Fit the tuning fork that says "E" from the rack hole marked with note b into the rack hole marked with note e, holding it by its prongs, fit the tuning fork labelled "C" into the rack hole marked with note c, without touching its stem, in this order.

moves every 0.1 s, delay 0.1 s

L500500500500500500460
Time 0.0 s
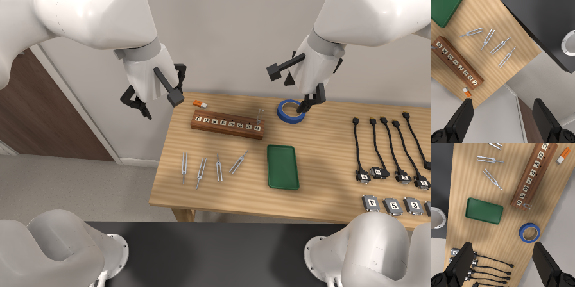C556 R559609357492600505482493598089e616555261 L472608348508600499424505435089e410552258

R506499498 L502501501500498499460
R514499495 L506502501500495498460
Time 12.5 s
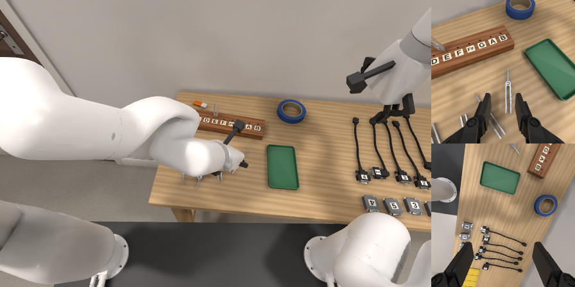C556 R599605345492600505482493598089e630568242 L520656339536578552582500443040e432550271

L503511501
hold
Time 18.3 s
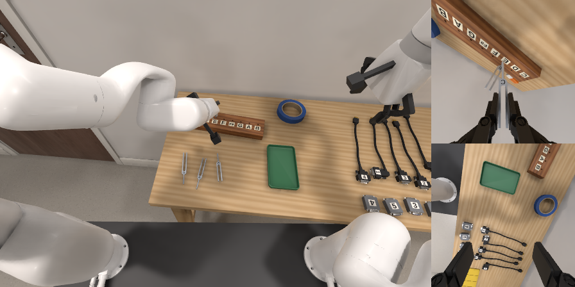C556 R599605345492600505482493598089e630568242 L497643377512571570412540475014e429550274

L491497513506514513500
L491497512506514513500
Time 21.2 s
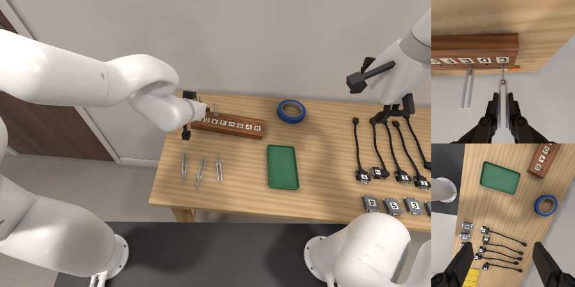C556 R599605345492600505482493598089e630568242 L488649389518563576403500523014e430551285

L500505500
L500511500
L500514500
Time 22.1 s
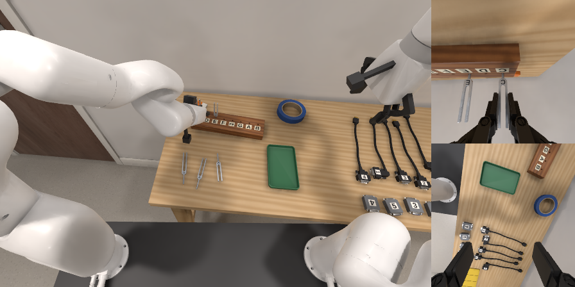C556 R599605345492600505482493598089e630568242 L488654389518563576403500523014e431552289

hold
L500501500
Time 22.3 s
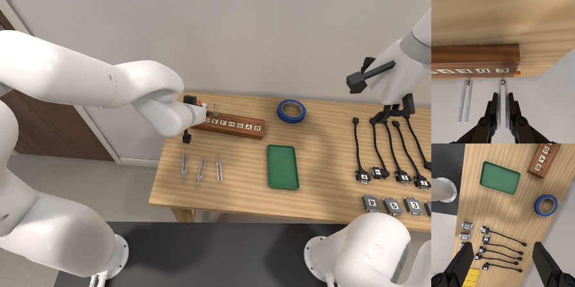C556 R599605345492600505482493598089e630568242 L488655389518563576403500523020e431552289

hold
hold
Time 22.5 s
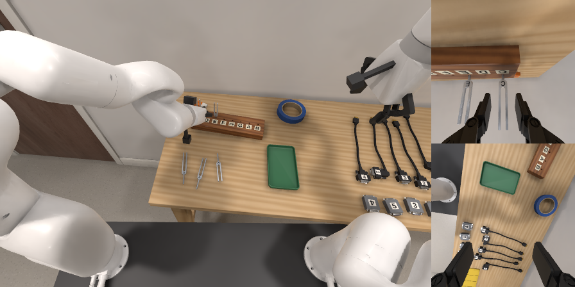C556 R599605345492600505482493598089e630568242 L488655389518563576403500523040e431552289

hold
L499497497
L498493491
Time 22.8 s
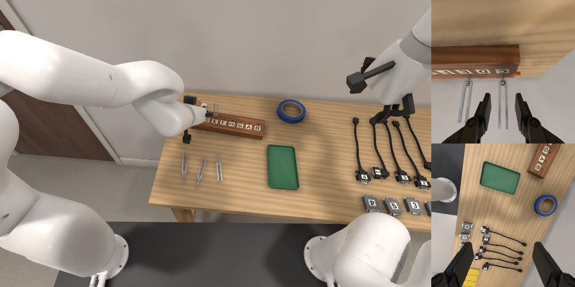C556 R599605345492600505482493598089e630568242 L488655389518563576403500523040e431552289

L496484482
L494476474
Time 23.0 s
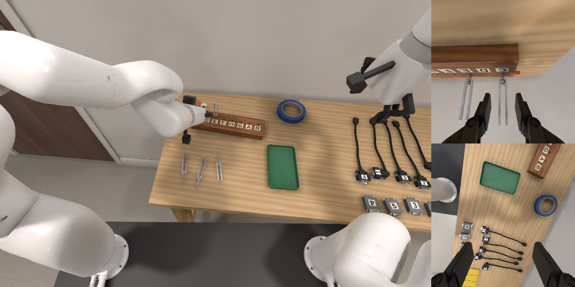C556 R599605345492600505482493598089e630568242 L488653388518563576403500523040e431552287

L493466473
L494461475
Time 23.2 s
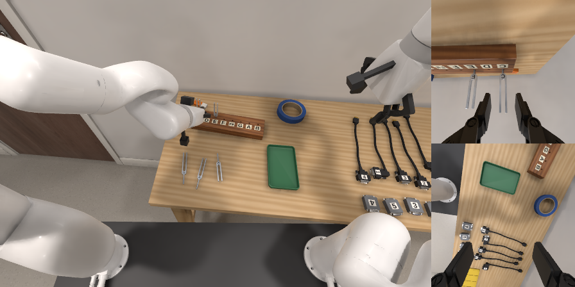C556 R599605345492600505482493598089e630568242 L487648383518562576403500523040e429550279

L495457479e485502448
L496456482e482505450
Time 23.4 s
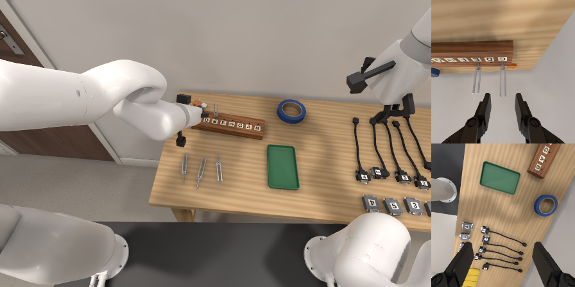C556 R599605345492600505482493598089e630568242 L485641377518562576403499523040e426550268

L496464486
L497474490
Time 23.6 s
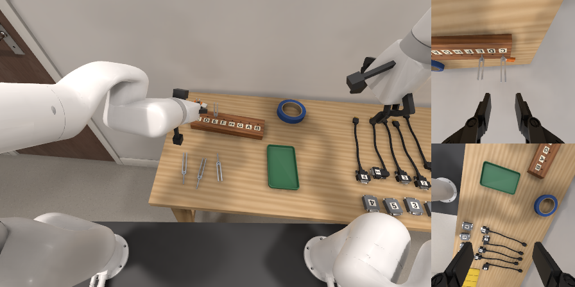C556 R599605345492600505482493598089e630568242 L485632373517563576403499523040e423551258

L498486493
hold
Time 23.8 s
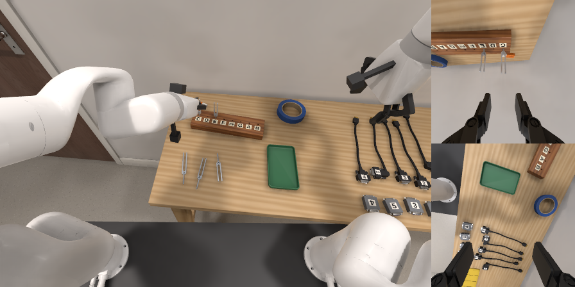C556 R599605345492600505482493598089e630568242 L484626371518563576403499523040e419552252

hold
hold
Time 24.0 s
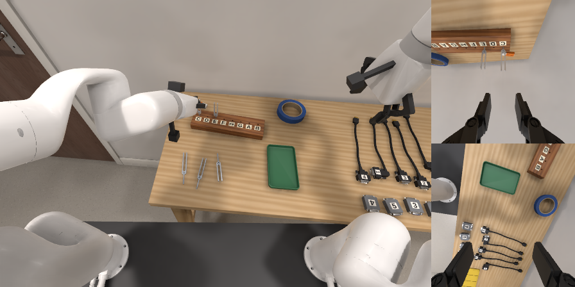C556 R599605345492600505482493598089e630568242 L484624370518563576403500523040e417552251

hold
hold
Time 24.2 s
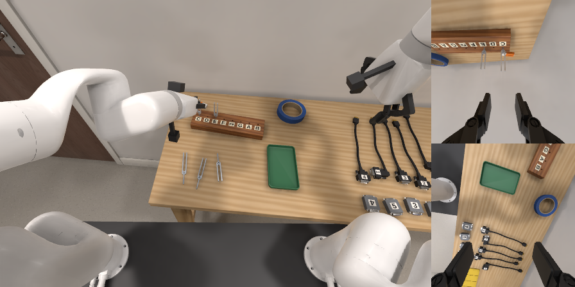C556 R599605345492600505482493598089e630568242 L484624370518563576403500523040e417552251

hold
hold
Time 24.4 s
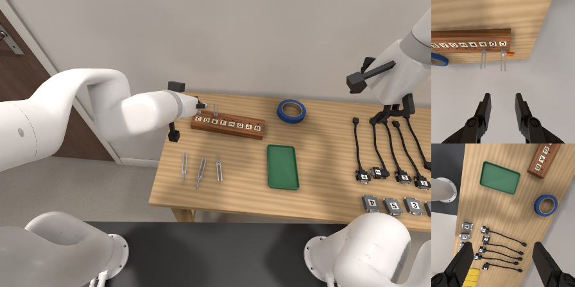C556 R599605345492600505482493598089e630568242 L484624370518563576403500523040e417552251

hold
hold
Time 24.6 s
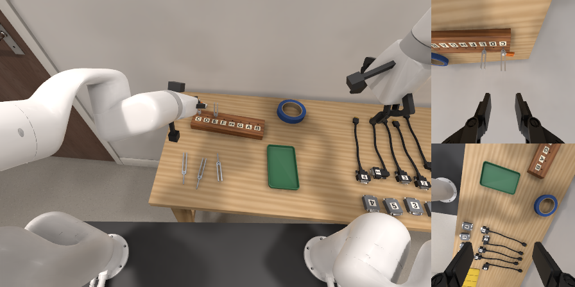C556 R599605345492600505482493598089e630568242 L484624370518563576403500523040e417552251

hold
hold
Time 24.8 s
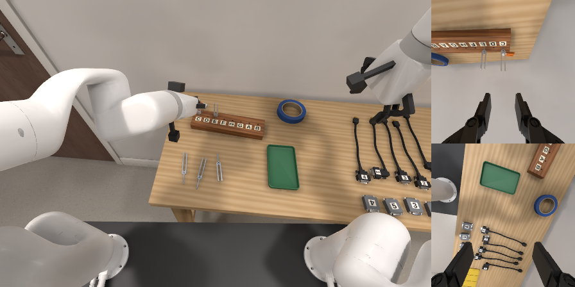C556 R599605345492600505482493598089e630568242 L484624370518563576403500523040e417552251

done
